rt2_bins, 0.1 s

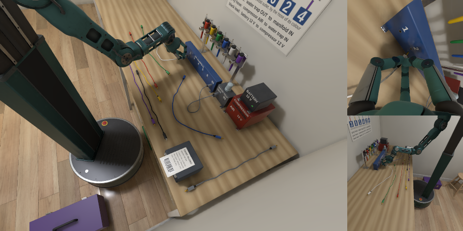R 488 443 814, 67 24 -70, 66 -63 41, 0, tips 0 -10 149, 0 0 145, -10 5 150. Base. Camera 441 -419 1432, 3 55 -84, 99 9 9

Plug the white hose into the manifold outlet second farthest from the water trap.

0 130 129 128 128 129 128 224 128 128 128 128 128 128 128 128 128 128 128 128
